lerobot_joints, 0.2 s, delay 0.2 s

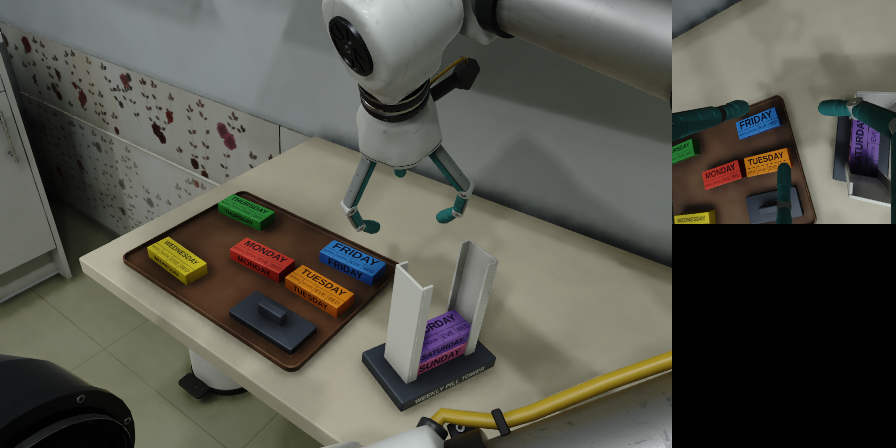R joints 149 52 -106 119 -84 77 34, 570 -132 996, 52 8 -85, -71 -52 -48, 79, tips 0 -46 200, 40 23 200, -40 23 200. Torso joints 169. Camera 50 -319 1337, 72 39 -57, 50 -87 4
{"j1.pos": 148.8, "j2.pos": 51.6, "j3.pos": -106.5, "j4.pos": 118.7, "j5.pos": -84.4, "j6.pos": 76.6, "j7.pos": 34.0, "grip.pos": 45, "thumb_x.pos": 0.0, "thumb_y.pos": -46.2, "thumb_z.pos": 199.8, "index_x.pos": 39.7, "index_y.pos": 22.9, "index_z.pos": 199.7, "middle_x.pos": -39.9, "middle_y.pos": 23.3, "middle_z.pos": 199.7, "t1.pos": 168.8}

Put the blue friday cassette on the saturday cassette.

{"j1.pos": 138.2, "j2.pos": 38.1, "j3.pos": -110.4, "j4.pos": 110.1, "j5.pos": -87.5, "j6.pos": 68.6, "j7.pos": 66.5, "grip.pos": 46, "thumb_x.pos": 0.0, "thumb_y.pos": -45.7, "thumb_z.pos": 199.8, "index_x.pos": 40.1, "index_y.pos": 23.0, "index_z.pos": 199.7, "middle_x.pos": -39.8, "middle_y.pos": 23.1, "middle_z.pos": 199.9, "t1.pos": 168.4}
